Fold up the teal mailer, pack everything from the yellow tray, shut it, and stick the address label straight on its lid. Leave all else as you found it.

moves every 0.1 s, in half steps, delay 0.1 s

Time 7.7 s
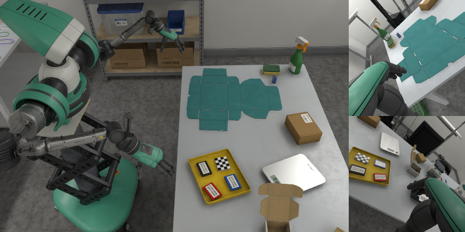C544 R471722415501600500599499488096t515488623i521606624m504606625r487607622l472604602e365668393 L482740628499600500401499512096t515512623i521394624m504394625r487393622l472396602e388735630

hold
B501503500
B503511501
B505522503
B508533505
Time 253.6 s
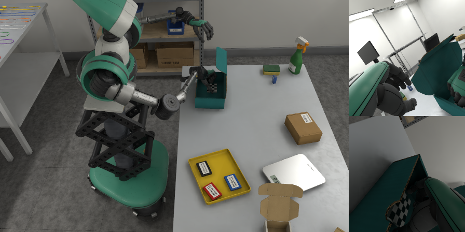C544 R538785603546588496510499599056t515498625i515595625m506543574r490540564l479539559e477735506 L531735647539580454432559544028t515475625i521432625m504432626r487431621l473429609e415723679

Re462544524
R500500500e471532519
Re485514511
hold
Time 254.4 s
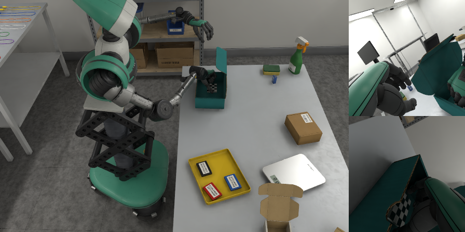C544 R537784603546588496510500599056t515498625i515595625m506543574r490540566l479539559e470744510 L531735647539580454432559544028t515475625i521432625m504432626r487431621l473429609e415723679

R479402495500502500500t500507500i500495500e526472481
R478412485500504503500t500510500i500495500e516482482
R484432466501508504500t500503500i500495500
R488456446503512506500t500503500i500494500
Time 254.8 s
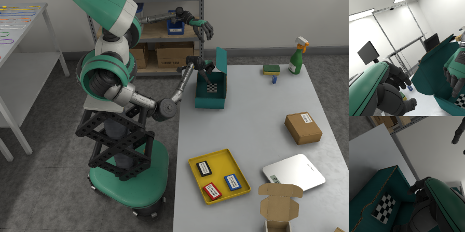C544 R533766601546589495512500599046t515506625i515590625m506543574r490540566l479539559e474739506 L531735647539580454432559544028t515475625i521432625m504432626r487431621l473429609e415723679

R491480423504518507500i500496500
R492494412505522506500t500509500i500492500m500500498r500501499l500500499
R492502406507522507500t500502500i500499500m500500501r500500501l500500501
R490504408505522509500t500504500i500494500m500500499r500500499l501500500
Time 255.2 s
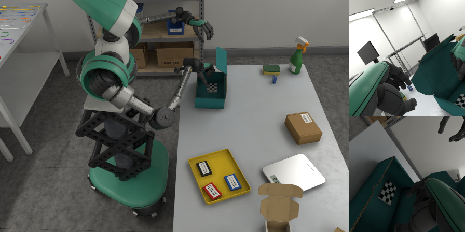C544 R531762586542591493525496597038t515510625i515583625m506543573r490540565l479539559e472742495 L531735647539580454432559544028t515475625i521432625m504432626r487431621l473429609e415723679

R492504406505522509500t500497500i500503500m500500501r500500501l500500501
R493502408505522509500
R492502406505522509500
R490502408504522507500
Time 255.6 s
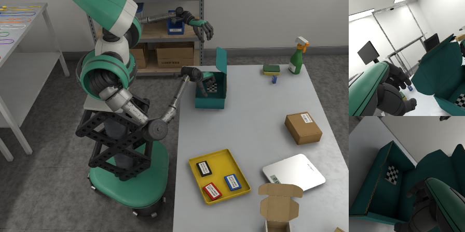C544 R529763567535593491539494592040t515509625i515585625m506543574r490540566l478539560e465745481 L531735647539580454432559544028t515475625i521432625m504432626r487431621l473429609e415723679

R490504408504522507500
R493502408505522509500
R493502408505522509500
R492502406505522509500
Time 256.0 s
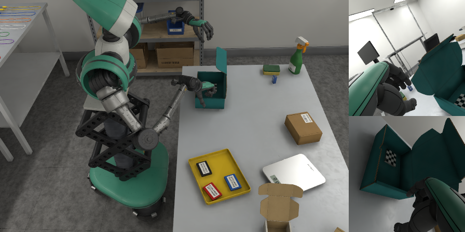C544 R527764547529595490553493584041t515508625i515585625m506543574r490540566l478539560e456745468 L531735647539580454432559544028t515475625i521432625m504432626r487431621l473429609e415723679

R492504406505522509500
R492504406505522509500
R492502406504522507500
R492502406505522506500
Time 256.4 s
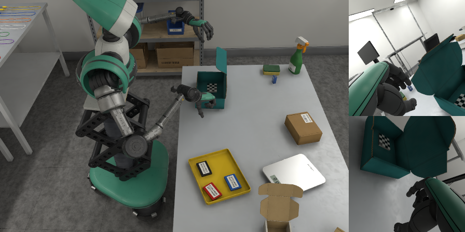C544 R525764528522597490566493575041t515508625i515585625m506543574r490540566l478539560e446742455 L531735647539580454432559544028t515475625i521432625m504432626r487431621l473429609e415723679

R492502406505522509500
R492502406505520509500
R492502406505520509500
R492504406507522507500
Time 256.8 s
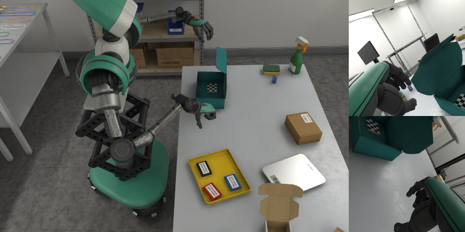C544 R523765509515598492577494564041t515508625i515585625m506543574r490540566l478539560e436735445 L531735647539580454432559544028t515475625i521432625m504432626r487431621l473429609e415723679

R492504406507522507500
R492504406504522507500
R492502406504522507500
R490502405505522509500
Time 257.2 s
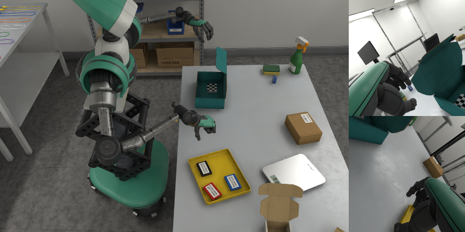C544 R521766490509599494586495551041t515508625i515585625m506543574r490540566l478539560e426724436 L531735647539580454432559544028t515475625i521432625m504432626r487431621l473429609e415723679

R492502404505522509500
R492504404505522509500e475414477
R493502411505520506500e476452489
R493502419505520506500e470502500
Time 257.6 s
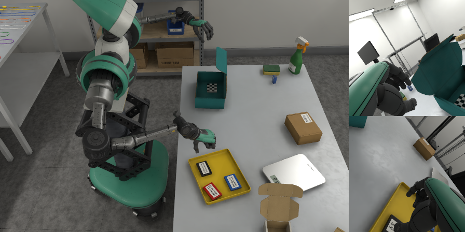C544 R519767471503600498593498537041t515508625i515585625m506543574r490540566l478539560e419708431 L531735647539580454432559544028t515475625i521432625m504432626r487431621l473429609e415723679

R492502442503514506500
R495502472
hold
hold
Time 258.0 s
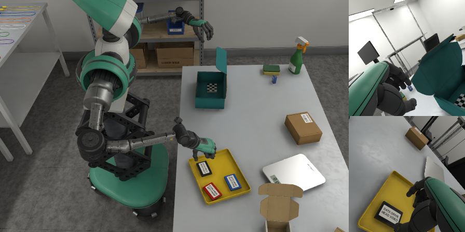C544 R518767461500600500596500529041t515508625i515585625m506543574r490540566l478539560e415709431 L531735647539580454432559544028t515475625i521432625m504432626r487431621l473429609e415723679

R499524499
R497550497500502500500
R497562494
R499556496
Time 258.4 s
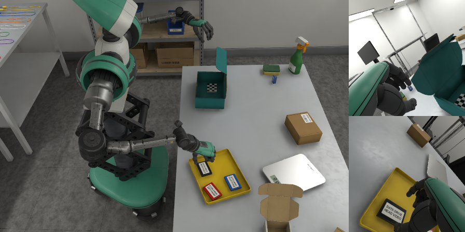C544 R518773461500600500596500529041t515508625i515585625m506543574r490540566l478539560e415709431 L531735647539580454432559544028t515475625i521432625m504432626r487431621l473429609e415723679

R499546499
R499538501
R500532500
R500528500
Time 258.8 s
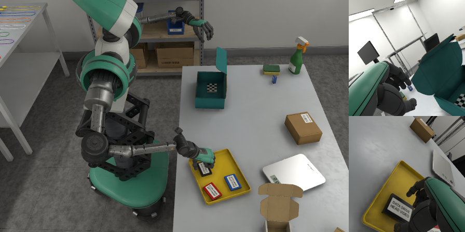C544 R518783460500600500596500528041t515508625i515585625m506543574r490540566l478539560e416713432 L531735647539580454432559544028t515475625i521432625m504432626r487431621l473429609e415723679

R500516500
hold
hold
Rt500501500i500497500
Rt500507500i500491500
